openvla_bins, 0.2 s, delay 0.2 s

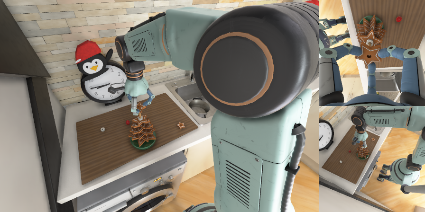R -87 6 571, 0 74 67, 13 -67 74, 36, tips 0 -31 133, 20 12 132, -21 12 132. Base. Camera 1539, 0 -74 -68

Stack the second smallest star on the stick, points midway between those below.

128 132 132 128 128 128 38 128 128 128 128 128 128 128 128 128 128 128 128
